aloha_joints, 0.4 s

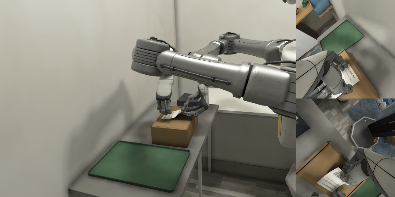R joints 79 59 -70 127 -104 72 70, 541 -96 115, 76 34 -55, -57 -6 -82, 0, tips 17 40 134, 24 51 135, 6 54 135, -11 51 132. L joints 103 25 -90 73 -75 89 -16, 626 -80 136, 4 -45 -89, 13 -89 45, 54, tips 13 -15 134, 25 -86 135, 7 -85 135, -11 -86 131. Torso joints 634. Base. Camera 153 867 565, 48 -81 -34, -87 -48 -9
[1.800, 0.439, -1.565, 1.279, -1.310, 1.560, -0.285, 0.52, 0.013, -0.015, 0.134, 0.025, -0.086, 0.135, 0.007, -0.085, 0.135, -0.011, -0.086, 0.131, 1.375, 1.037, -1.226, 2.223, -1.823, 1.259, 1.220, 0.00, 0.017, 0.040, 0.134, 0.024, 0.051, 0.135, 0.006, 0.054, 0.135, -0.011, 0.051, 0.132, 0.634, 0.000, 0.000, 0.000]

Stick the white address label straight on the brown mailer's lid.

[1.785, 0.359, -1.572, 1.193, -1.321, 1.541, -0.285, 0.52, 0.013, -0.015, 0.134, 0.025, -0.086, 0.135, 0.007, -0.085, 0.135, -0.011, -0.086, 0.131, 1.375, 1.037, -1.226, 2.222, -1.824, 1.259, 1.219, 0.00, 0.014, 0.055, 0.128, 0.023, 0.044, 0.131, 0.006, 0.050, 0.132, -0.011, 0.052, 0.132, 0.634, 0.000, 0.000, 0.000]
